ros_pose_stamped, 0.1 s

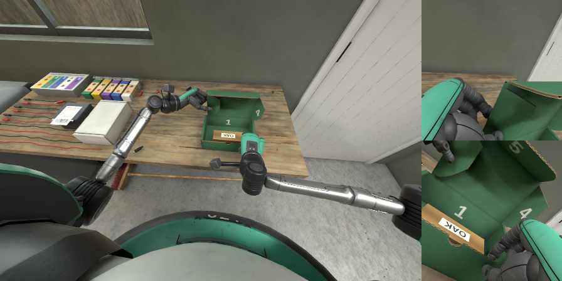R 400 -74 59, 42 -4 -91, 91 -5 42, 0, tips 15 43 123, 16 60 125, 7 44 65, -10 41 57, -22 40 52. L 539 75 126, -1 -86 -51, -98 11 -17, 2, tips 13 -34 124, 17 -57 124, 6 -45 63, -10 -43 56, -22 -42 51. Base. Head 8 53. Camera 92 10 529, 56 8 -82, 14 -99 -1
right_pose: {position: {x: 0.3999, y: -0.0737, z: 0.0594}, orientation: {x: 0.712, y: 0.668, z: 0.142, w: 0.161}}
right_gripper: {position: 0.0000}
right_thumb: {thumb_x: 0.0153, thumb_y: 0.0426, thumb_z: 0.1231}
right_index: {index_x: 0.0162, index_y: 0.0596, index_z: 0.1254}
right_middle: {middle_x: 0.0066, middle_y: 0.0438, middle_z: 0.0645}
right_ring: {ring_x: -0.0097, ring_y: 0.0405, ring_z: 0.0574}
right_little: {little_x: -0.0221, little_y: 0.0402, little_z: 0.0519}
left_pose: {position: {x: 0.5389, y: 0.0752, z: 0.1262}, orientation: {x: 0.547, y: -0.674, z: 0.382, w: 0.319}}
left_gripper: {position: 0.0020}
left_thumb: {thumb_x: 0.0133, thumb_y: -0.0342, thumb_z: 0.1237}
left_index: {index_x: 0.0168, index_y: -0.0571, index_z: 0.1238}
left_middle: {middle_x: 0.0063, middle_y: -0.0452, middle_z: 0.0627}
left_ring: {ring_x: -0.0101, ring_y: -0.0430, ring_z: 0.0561}
left_little: {little_x: -0.0222, little_y: -0.0416, little_z: 0.0509}
base: {forward: 0.0000, left: 0.0000, turn_left: 0.000}
head: {pan: 0.138, tilt: 0.925}

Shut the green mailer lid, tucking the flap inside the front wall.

right_pose: {position: {x: 0.4002, y: -0.0738, z: 0.0590}, orientation: {x: 0.712, y: 0.668, z: 0.142, w: 0.161}}
right_gripper: {position: 0.0030}
right_thumb: {thumb_x: 0.0153, thumb_y: 0.0326, thumb_z: 0.1231}
right_index: {index_x: 0.0152, index_y: 0.0656, index_z: 0.1244}
right_middle: {middle_x: 0.0066, middle_y: 0.0438, middle_z: 0.0665}
right_ring: {ring_x: -0.0097, ring_y: 0.0405, ring_z: 0.0594}
right_little: {little_x: -0.0219, little_y: 0.0401, little_z: 0.0520}
left_pose: {position: {x: 0.5391, y: 0.0749, z: 0.1258}, orientation: {x: 0.547, y: -0.674, z: 0.382, w: 0.319}}
left_gripper: {position: 0.0084}
left_thumb: {thumb_x: 0.0133, thumb_y: -0.0272, thumb_z: 0.1237}
left_index: {index_x: 0.0158, index_y: -0.0641, index_z: 0.1238}
left_middle: {middle_x: 0.0063, middle_y: -0.0452, middle_z: 0.0647}
left_ring: {ring_x: -0.0101, ring_y: -0.0420, ring_z: 0.0581}
left_little: {little_x: -0.0222, little_y: -0.0406, little_z: 0.0519}
base: {forward: 0.0000, left: 0.0001, turn_left: 0.000}
